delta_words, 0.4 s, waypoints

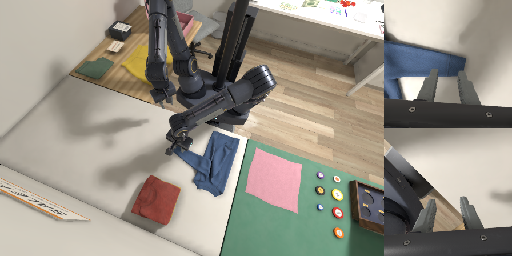R -86 717 531, 10 99 5, -86 11 -50, 37. L -16 787 325, -1 100 1, -86 -1 51, 31. Base. Camera 864, 5 87 48, 100 -6 0

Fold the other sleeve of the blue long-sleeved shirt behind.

R left 44 up 1 away 1 tipaway 1 ccw 9 tipright 1 open 3 L left 14 down 20 away 16 cw 1 B500500500
